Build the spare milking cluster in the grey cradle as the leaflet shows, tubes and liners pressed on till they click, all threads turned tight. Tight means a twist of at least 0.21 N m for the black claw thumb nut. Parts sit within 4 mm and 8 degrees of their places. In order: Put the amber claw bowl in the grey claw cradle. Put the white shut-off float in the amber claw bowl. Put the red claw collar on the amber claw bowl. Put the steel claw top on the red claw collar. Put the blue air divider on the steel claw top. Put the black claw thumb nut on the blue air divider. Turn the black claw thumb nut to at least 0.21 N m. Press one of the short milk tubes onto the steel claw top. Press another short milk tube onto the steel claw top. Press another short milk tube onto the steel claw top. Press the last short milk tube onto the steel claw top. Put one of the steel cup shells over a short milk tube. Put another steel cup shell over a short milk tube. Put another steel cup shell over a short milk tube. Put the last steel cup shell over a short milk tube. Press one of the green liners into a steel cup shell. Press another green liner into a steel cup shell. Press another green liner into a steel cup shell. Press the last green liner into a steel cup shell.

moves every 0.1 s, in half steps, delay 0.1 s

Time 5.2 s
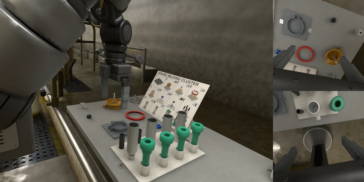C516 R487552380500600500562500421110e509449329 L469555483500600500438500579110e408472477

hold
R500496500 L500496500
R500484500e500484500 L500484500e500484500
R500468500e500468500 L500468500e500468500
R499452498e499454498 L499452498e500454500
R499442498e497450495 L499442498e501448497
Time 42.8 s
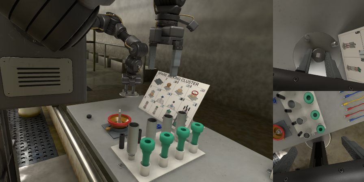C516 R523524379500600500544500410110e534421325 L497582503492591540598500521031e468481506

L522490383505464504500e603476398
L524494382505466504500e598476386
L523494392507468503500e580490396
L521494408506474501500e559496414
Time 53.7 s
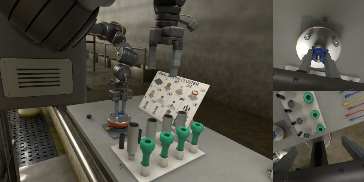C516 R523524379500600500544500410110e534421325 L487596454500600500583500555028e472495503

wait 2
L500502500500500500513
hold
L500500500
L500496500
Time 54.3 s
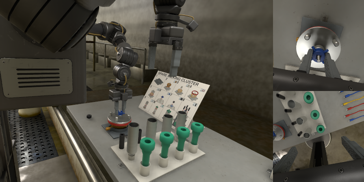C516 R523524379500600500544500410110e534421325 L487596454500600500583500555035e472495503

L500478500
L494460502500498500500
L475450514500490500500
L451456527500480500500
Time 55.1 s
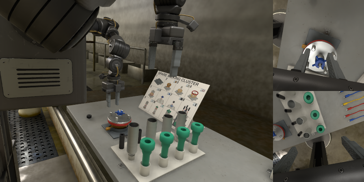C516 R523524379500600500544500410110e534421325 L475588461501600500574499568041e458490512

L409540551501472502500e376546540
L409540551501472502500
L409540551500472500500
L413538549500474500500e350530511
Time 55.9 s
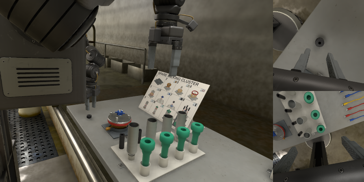C516 R523524379500600500544500410110e534421325 L442603480500600500546500589041e408503521

hold
hold
hold
L500532500
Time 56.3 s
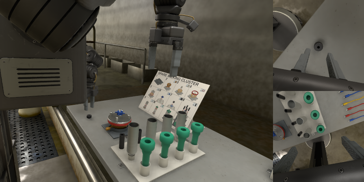C516 R523524379500600500544500410110e534421325 L440603481500600500545500590041e405502521

L500562500
L499572498501498502500
L500560500
L500536500
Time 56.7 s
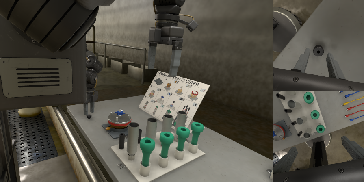C516 R523524379500600500544500410110e534421325 L440613481500600500544500590041e408507521

hold
hold
hold
hold
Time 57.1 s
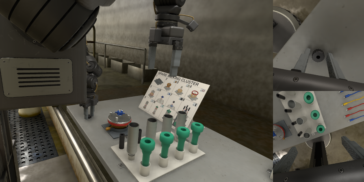C516 R523524379500600500544500410110e534421325 L440617481499600500544500590041e409510520

L502500499500500500475
hold
hold
hold
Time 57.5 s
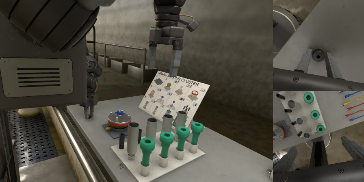C516 R523524379500600500544500410110e534421325 L441617481500600500544500590027e409510520

hold
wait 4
L500496500
L502480499
L505456497
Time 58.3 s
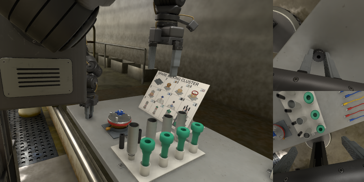C516 R523524379500600500544500410110e534421325 L440617481500600500544500590026e409510520

L523436488
L546426472e562472507
L568430461e605474504
L582438454e629474497
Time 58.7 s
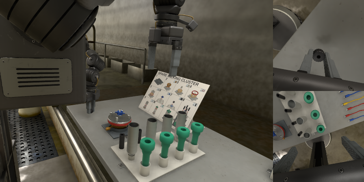C516 R523524379500600500544500410110e534421325 L445606478500600500544500590026e413505521

L589444450e637474487
L591448449e640468474
L588450448e630464468
L588450448e619456463
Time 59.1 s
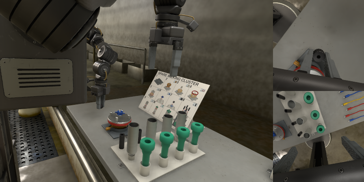C516 R523524379500600500544500410110e534421325 L461595469500600500544500590026e439500519

L588448448
L591448449
L578466454
L560492464
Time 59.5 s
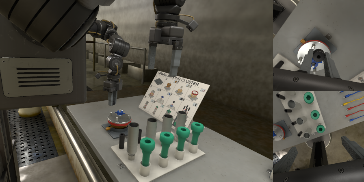C516 R523524379500600500544500410110e534421325 L481584457499600501544500590026e465490508

L536510479
L515510490
hold
hold
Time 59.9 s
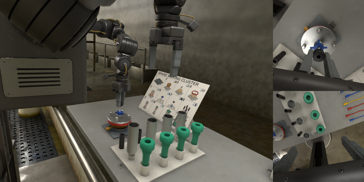C516 R523524379500600500544500410110e534421325 L487584453499600500544500590026e469491505

hold
L500506500
L503512501
L501518502
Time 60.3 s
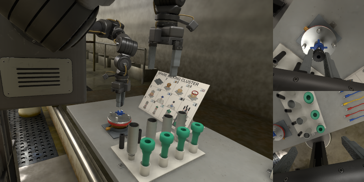C516 R523524379500600500544500410110e534421325 L487585453499600500544500590026e469491505

L500522500
L500524500
L500522500
L500514500
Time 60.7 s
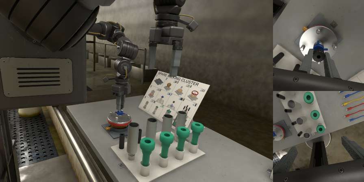C516 R523524379500600500544500410110e534421325 L487589454499600500544500590026e470495505

L500506500
hold
hold
L500500500
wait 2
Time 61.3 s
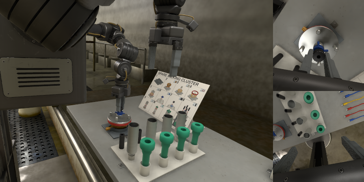C516 R523524379500600500544500410110e534421325 L487590454499600500544500590026e470496505

hold
L500502500499544498505
L500502500499590498500
L500504500500614500500
L500504500500618500500e501496502
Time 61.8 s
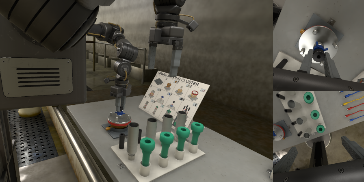C516 R523524379500600500544500410110e534421325 L487590453500600500566500575027e469496505

L500504500498618501500
L501504502498618501500
L501504502500616500500
L501504502500616500500e502500499
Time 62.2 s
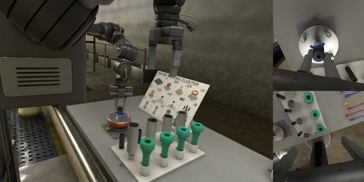C516 R523524379500600500544500410110e534421325 L487590453499600500600501505027e469496505

L500504500500618500500
L502504499500618500500
L502504499500618500500e505496497
L502504499498618501500
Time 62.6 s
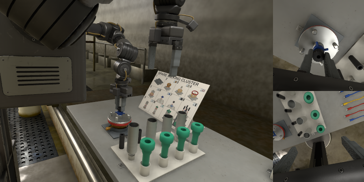C516 R523524379500600500544500410110e534421326 L487590454500600500574500433027e469496505

L500504500498618501500
L500504500500618500500
L500504500500618500500e504500495
L502504499500618500500
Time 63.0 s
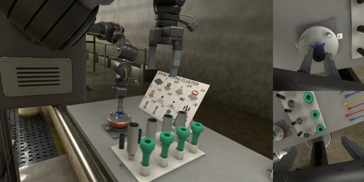C516 R523524379500600500544500410110e534421325 L487590454500600500504500400027e470495505

L502504499500618500500
L502504499500618500500e503498498
L501504497498618501500
L501504497498618501500
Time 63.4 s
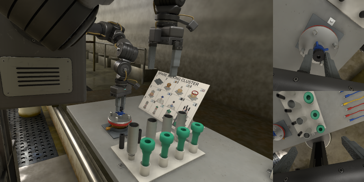C516 R523524379500600500544500410110e534421325 L487590454500600501432500427027e470494505

L501504497500618500500
Re501500502 L499504498500618500500e503498498
L499504498500618500500
L499504498498618501500
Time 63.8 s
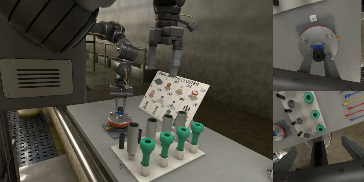C516 R523524379500600500544500410110e534421325 L488590454500600501400500498027e470494504

L499504498499618503500
L499504498500610500500e503496498
L497504499500574500500
hold
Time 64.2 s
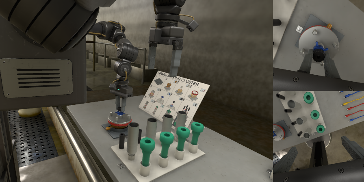C516 R523524379500600500544500410110e534422325 L488591454500600500427500569027e471493504

hold
hold
L497502499500502500510
L497500499500494500507
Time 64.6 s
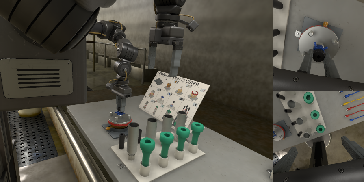C516 R523524379500600500544500410110e534422325 L488591454500600500438500578027e471493504

L497500499500454500500
L500498500500412500500
L500500500500388500500
L500500500500382500500
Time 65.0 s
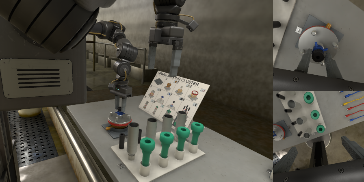C516 R523524379500600500544500410110e534422325 L487591454500600500418500558034e471493504

L500500500500380500500e500502500
L500500500500378500500
L500500500500378500500e499498503
L499500498499380498500
